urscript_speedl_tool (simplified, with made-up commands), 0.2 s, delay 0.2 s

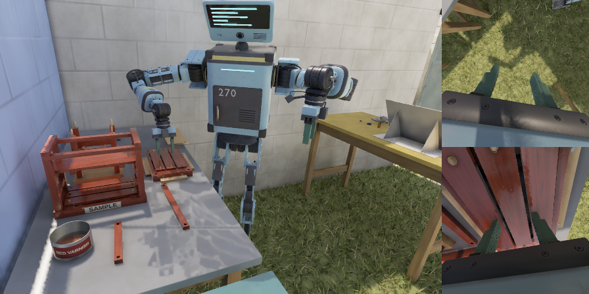R -258 514 1192, 11 96 -24, 93 -1 36, 56. L 320 297 854, 1 100 0, 53 0 85, 56. Base. Camera 1402, 1 37 93, 100 -4 0

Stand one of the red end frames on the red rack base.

right: speedl(in_tool([-0.089, -0.072, -0.182, 0.01, 0.26, 0.01]), a=5)
right: rq_move(126)
left: speedl(in_tool([0.000, 0.000, 0.000, 0.00, 0.00, 0.00]), a=5)
left: rq_move(125)
set_base([0.000, 0.000, 0.00])
